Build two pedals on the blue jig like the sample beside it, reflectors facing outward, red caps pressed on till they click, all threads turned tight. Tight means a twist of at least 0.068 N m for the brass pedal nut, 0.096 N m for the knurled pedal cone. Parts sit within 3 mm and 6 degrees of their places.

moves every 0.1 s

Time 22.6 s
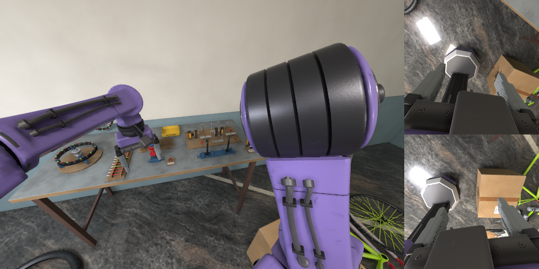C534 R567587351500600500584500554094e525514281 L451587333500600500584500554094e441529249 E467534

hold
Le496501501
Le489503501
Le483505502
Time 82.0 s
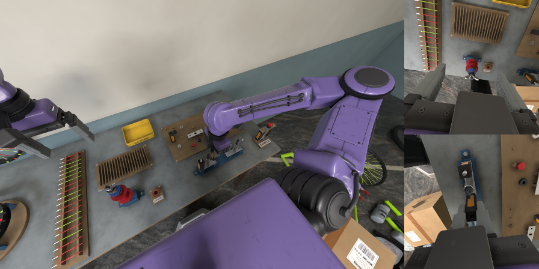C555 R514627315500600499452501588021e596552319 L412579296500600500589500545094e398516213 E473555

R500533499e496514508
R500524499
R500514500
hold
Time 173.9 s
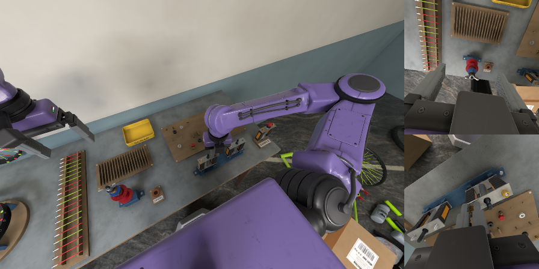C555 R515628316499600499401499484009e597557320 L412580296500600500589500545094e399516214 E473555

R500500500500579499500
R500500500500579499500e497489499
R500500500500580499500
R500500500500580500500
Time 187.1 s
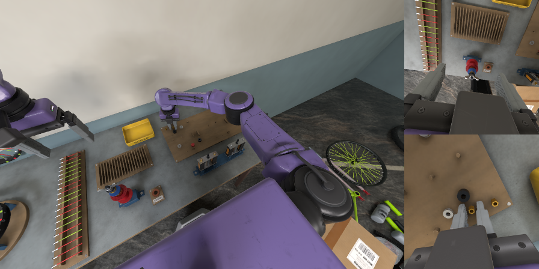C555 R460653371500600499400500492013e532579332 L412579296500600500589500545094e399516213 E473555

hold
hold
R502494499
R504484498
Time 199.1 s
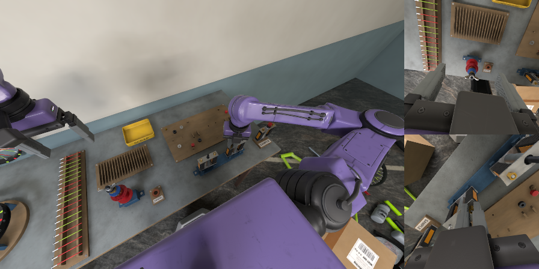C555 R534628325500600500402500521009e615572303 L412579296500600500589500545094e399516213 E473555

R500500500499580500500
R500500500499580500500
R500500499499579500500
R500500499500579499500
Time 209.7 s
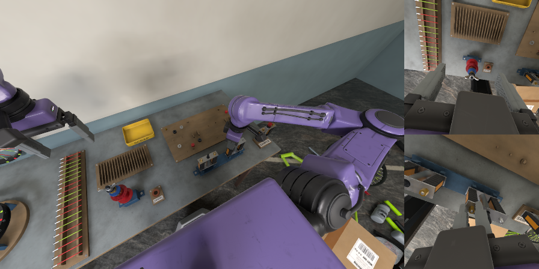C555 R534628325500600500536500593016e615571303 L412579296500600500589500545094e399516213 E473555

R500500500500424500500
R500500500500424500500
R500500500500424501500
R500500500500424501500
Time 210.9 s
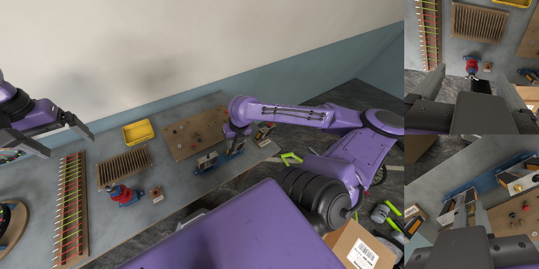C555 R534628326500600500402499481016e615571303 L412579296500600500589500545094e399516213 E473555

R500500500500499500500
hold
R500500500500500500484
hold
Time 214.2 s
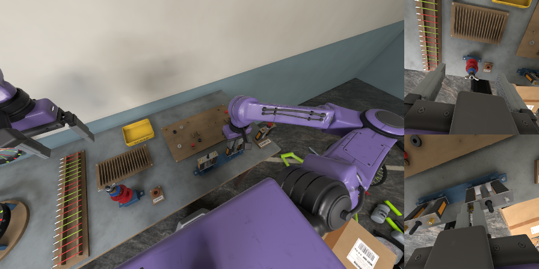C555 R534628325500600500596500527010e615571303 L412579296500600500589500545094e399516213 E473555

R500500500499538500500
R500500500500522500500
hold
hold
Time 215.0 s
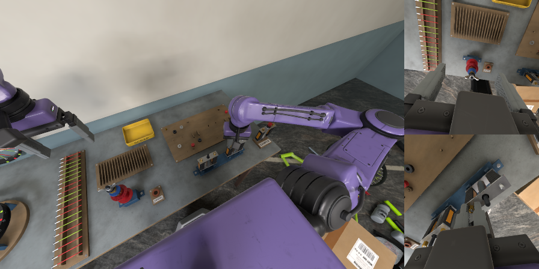C555 R534628325499600500600501494021e615571303 L412579296500600500589500545094e399516213 E473555

hold
hold
R500498500
R497488501
R492478504500498500500
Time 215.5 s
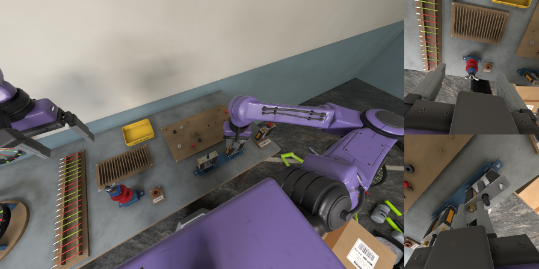C555 R533627325499600500600501493020e615571303 L412579296500600500589500545094e399516213 E473555

R478476512500489500500
R462481520500478500500e463450535
R446494528500467500500e446447545
R435507532500459500500e433458549
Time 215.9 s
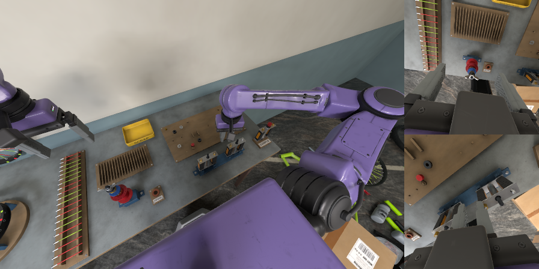C555 R524621331500600500599500512020e605558313 L412579296500600500589500545094e398516214 E473555

R428516534500454501500e426474548
R426521534500451501500e425489543
R426522534500451502500e424502537
R426522534500451502500e425512531
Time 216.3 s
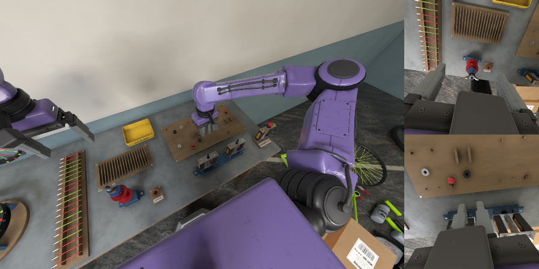C555 R502626342501600499581500559020e581551327 L412579296500600500589500545094e399516213 E473555

R426522534500451502500e426519525
R426523535501451502500e428525519
R426523535501451502500e426531513
R427523535501451502500e426534506
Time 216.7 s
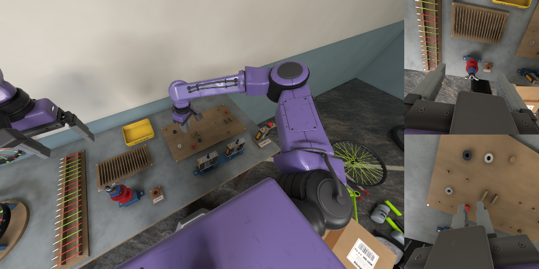C555 R479633353501600499540501592020e557557334 L412579296500600500589500545094e399516213 E473555

R428523535501451501500e424538498
R430524534501452501500e421539489
R441526529501457501500e429538484
R455527522501465501500e440536481
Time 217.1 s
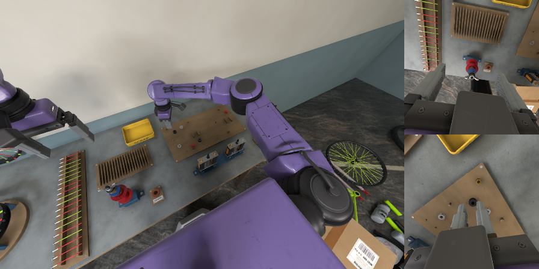C555 R457640364501600499489501599020e532569332 L412579296500600500589500545094e399516213 E473555

R473523513501478501500e463526485
R487519507501488501500e481516490
hold
hold
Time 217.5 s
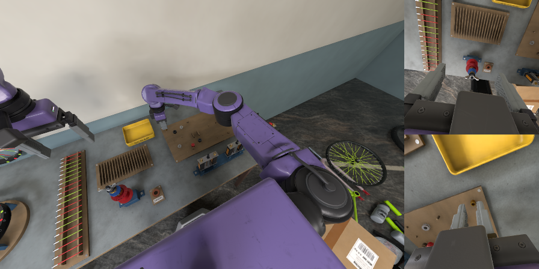C555 R450646367500600499470501595020e523576329 L412580296500600500589500545094e399516213 E473555

hold
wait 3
R501500500
hold
R501504501
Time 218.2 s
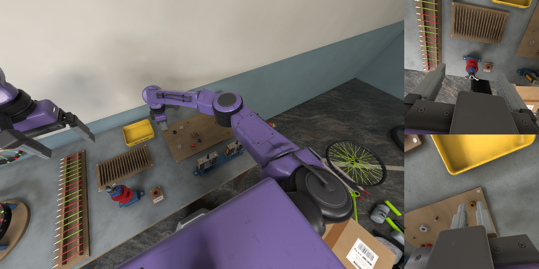C555 R450648367500600500469500595020e523577329 L412580296500600500589500545094e399516214 E473555

R501511501
R502517501
R502519501
R501515501
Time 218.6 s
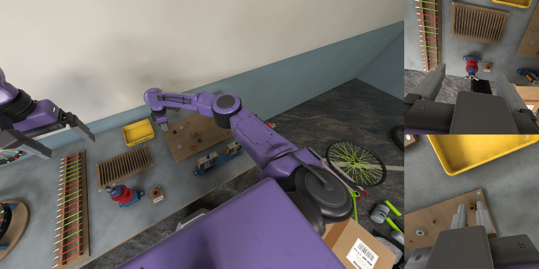C555 R450652368500600500469500595020e522579328 L412580296500600500589500545094e399516214 E473555

R500509500
R500504500
hold
hold
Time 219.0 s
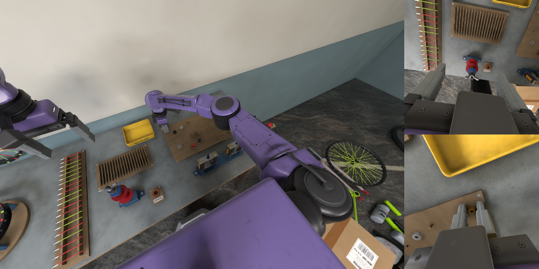C555 R450654368500600500469500595020e522580328 L412580296500600500589500545094e399516214 E473555

hold
R500500500500500500480
hold
hold
hold
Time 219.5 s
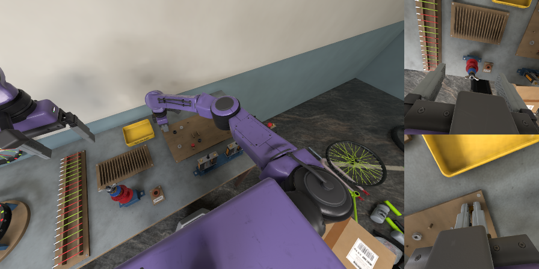C555 R450654368500600500469500595009e521580328 L412580296500600500589500545094e399516214 E473555

R502494499
R505483498500499500500
R517473494500489500500
R536466488500472500500e554478521
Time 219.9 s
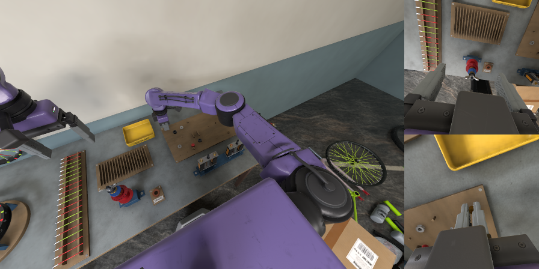C555 R453649367500600500464500593009e525577330 L412580296500600500589500545094e399516213 E473555

R554466482500457500500e572482523
R566469477499446500500
R572472474499442500500
R574474473499440500500e583494502
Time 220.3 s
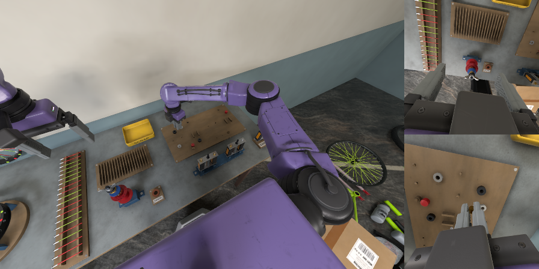C555 R472639360499600500419499559009e549571336 L412579296500600500589500545094e398516213 E473555

R575476472499439499500e582496494
R575476473500439499500e580500487
R576476473500439499500e578501480
R576476473500439499500
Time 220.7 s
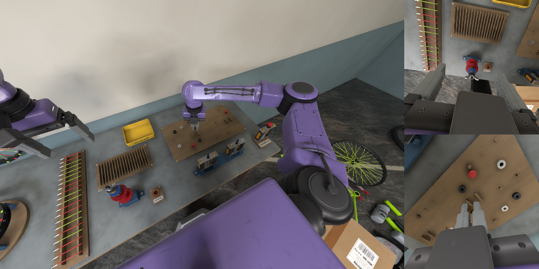C555 R493632353499600500400499505009e575570333 L412579296500600500589500545094e399516213 E473555

R576476473500439499500
R575477473500439499500
R575476473499439499500
R575477473499438499500
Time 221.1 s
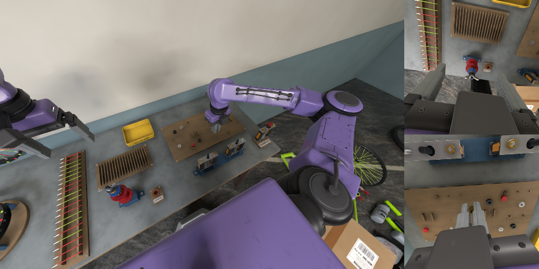C555 R517625344499600501418500443009e598570321 L412580296500600500589500545094e399516213 E473555

R574478473499439499500
R573481473500441500500
R563490476500447500500
R549505481499456499500
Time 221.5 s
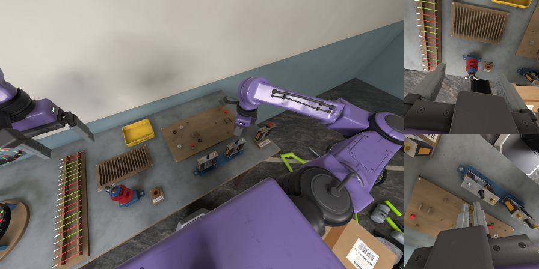C555 R542619335499600501475500403009e616572301 L412579296500600500589500545094e398516214 E473555

R531515488499468499500
R516518494499481499500
R507513498
hold
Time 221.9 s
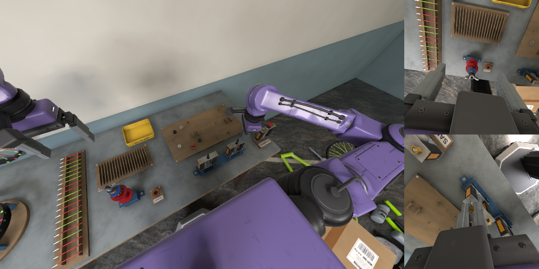C555 R548623333500600499497499400009e621573292 L412580296500600500589500545094e399516213 E473555

R501503500
hold
hold
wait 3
R500501500
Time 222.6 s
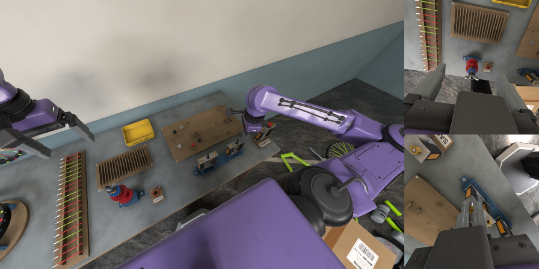C555 R548624333500600500497499400009e621573292 L412580296500600500589500545094e399516213 E473555

R500503501
R500505501
R500507501
hold
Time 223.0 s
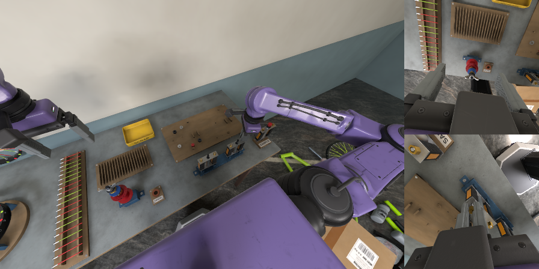C555 R548626333500600499497499400009e621573292 L412580296500600500589500545094e399516213 E473555

R500503500
hold
hold
R500504500
R500507500500504500500
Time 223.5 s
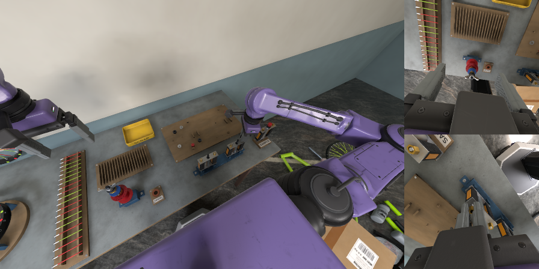C555 R548626333500600500497500400009e621573292 L412580296500600500589500545094e399516213 E473555

R500507500500524500500
R500504500500548500500
R500502500500567500500
R500501500500576500500
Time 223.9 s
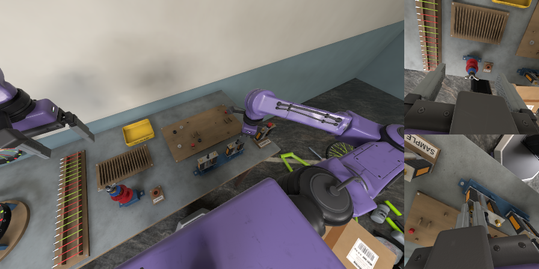C555 R548628333500600500458500409009e621573292 L412580296500600500589500545094e399516214 E473555

R500501500500579500500
R500501501500580499500
R500501501499581499500
R500501500499581500500
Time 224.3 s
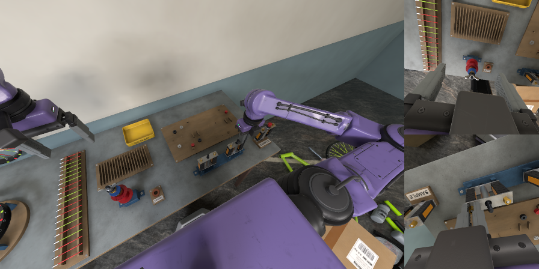C555 R548628333500600500404500473009e621573292 L412580296500600500589500545094e399516214 E473555

R501502500500581500500e500495499 Le500501500
R501502500500581500500
R500501500500581500500
R500501500499581500500
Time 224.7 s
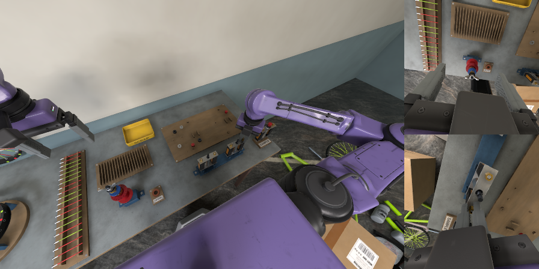C555 R548628333499600500412499548009e621572292 L412579296500600500589500545094e399516214 E473555

R500501500499581500500
R500501500499581500500
R500501500499581499500
R500501500499581499500
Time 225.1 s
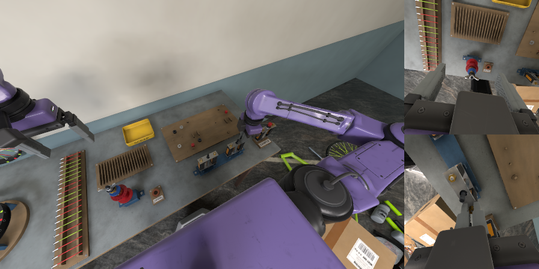C555 R548628333500600500493500600009e621571292 L412579296500600500589500545094e399516214 E473555

R500501500500581500500
R500501500500581500500
R500501500500581500500
R500501500500581500500
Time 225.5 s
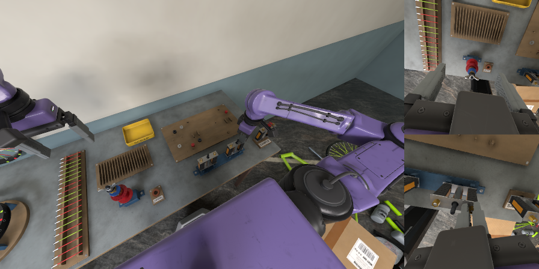C555 R548628333500600500564500576009e621571292 L412579296500600500589500545094e399516214 E473555

R500501500499581500500
R500501500499581500500e499496500
R500501500499581500500
R500501500500581500500
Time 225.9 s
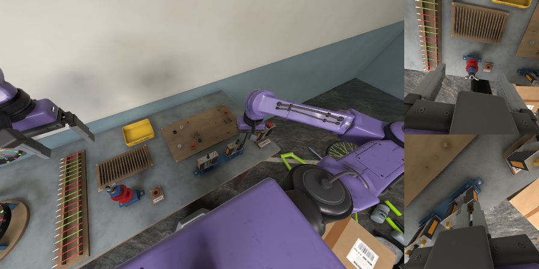C555 R548628333500600500599500487009e621571292 L412580296500600500589500545094e399516214 E473555

R499501500500581500500
R499501500500577500500
R500501500500556500500
R500501500500532500500
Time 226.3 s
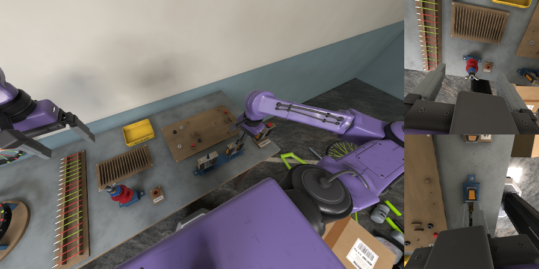C555 R548628333500600500558500419009e621570292 L412580296500600500589500545094e398516214 E473555

hold
hold
hold
hold
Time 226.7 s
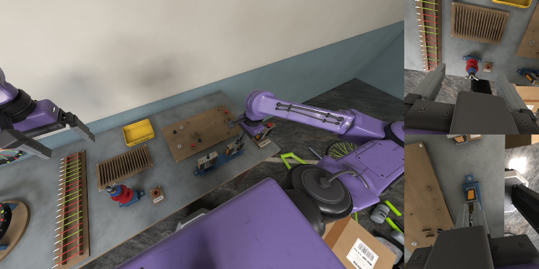C555 R548628333500600500548500412009e621570292 L412580296500600500589500545094e398516214 E473555

R500501500499500500510
R500501500499500500507
hold
R500500500500499500500
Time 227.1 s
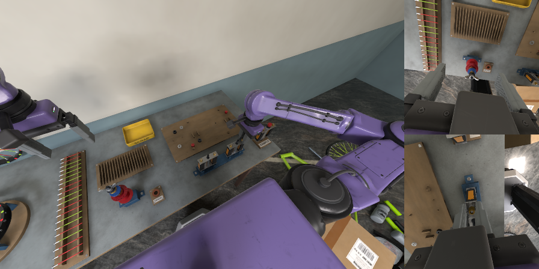C555 R548629333500600499548500412016e621570292 L412580296500600500589500545094e398516213 E473555

R500500500500495500500
R500500500500475500500
R500499500500452500500
R500499500500434501500
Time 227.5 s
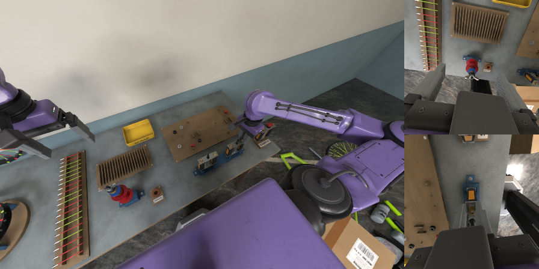C555 R548629333500600499565500424016e621571292 L412580296500600500589500545094e398516214 E473555

R500499500500426501500
R500499500501423501500
R500500500501421500500
R500499500501421500500e500498500 Le500501500
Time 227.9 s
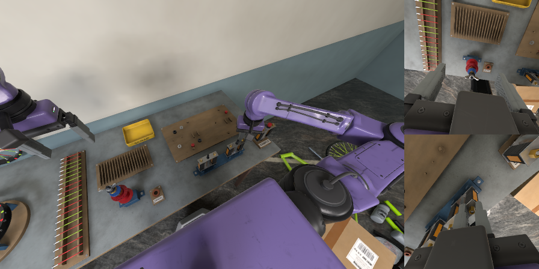C555 R548628333499600500600501497016e621571292 L412580296500600500589500545094e398516214 E473555

R500500500500420500500
R500500500500421500500
R500500500500421500500
R500499500500421500500
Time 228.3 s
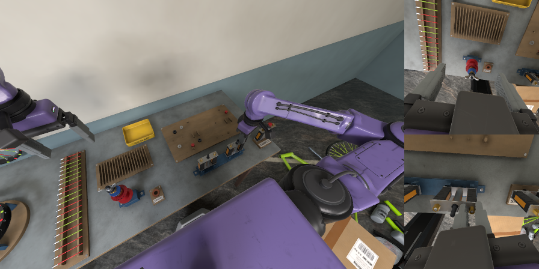C555 R548628333500600500567500575016e621571292 L412580296500600500589500545094e398516213 E473555

R500500500500420500500
R500500500500420501500
R500500500500420501500
R500500500500421501500
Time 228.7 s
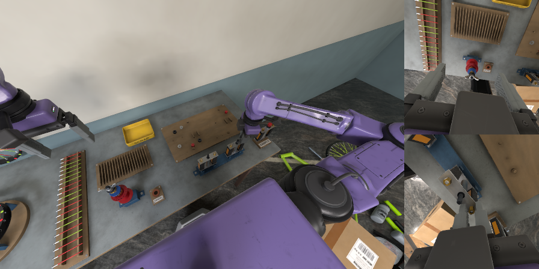C555 R548628333499600500485500599016e621572292 L412580296500600500589500545094e398516213 E473555

R500500500501421500500
R500500500501421500500
R500500500501421500500
R500500500500421500500
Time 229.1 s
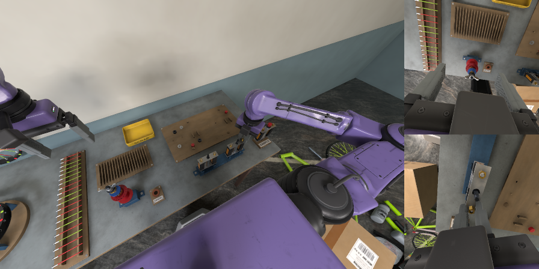C555 R548628333500600500421500561016e621573292 L412580296500600500589500545094e398516214 E473555

R500500500500420501500
R500500500500420501500
R500500500500421501500e500499499 Le500501500
R500499500500421500500
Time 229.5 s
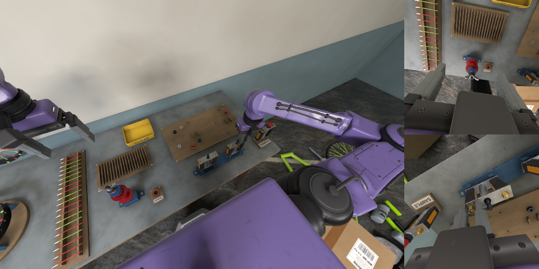C555 R548628333499600500405499468016e621573292 L412580296500600500589500545094e398516213 E473555

R500499500500425500500
R500499500500445500500
R500500500500468501500
hold
